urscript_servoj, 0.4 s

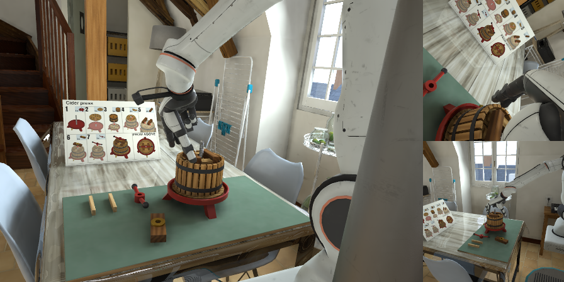R joints -20 4 117 -61 43 36, 608 80 224, 2 -34 -94, 100 1 1, 136, tips 21 -16 175, 34 145 178, 9 148 178, -14 57 94, -30 56 84. Torso joints 461. Base. Camera -160 338 463, 88 -40 -25, -39 -92 9
servoj([-0.3405, 0.0653, 2.0428, -1.0639, 0.7430, 0.6358])
rq_move(0)
set_thumb([0.021, -0.016, 0.175])
set_index([0.034, 0.145, 0.178])
set_middle([0.009, 0.148, 0.178])
set_ring([-0.014, 0.057, 0.094])
set_little([-0.030, 0.056, 0.084])
set_torso([0.461])
set_base([0.000, 0.000, 0.0000])

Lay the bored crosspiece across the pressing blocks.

servoj([-0.3839, 0.0428, 2.1123, -1.0695, 0.7157, 0.7847])
rq_move(27)
set_thumb([0.021, -0.006, 0.177])
set_index([0.034, 0.142, 0.178])
set_middle([0.009, 0.138, 0.178])
set_little([-0.030, 0.055, 0.084])
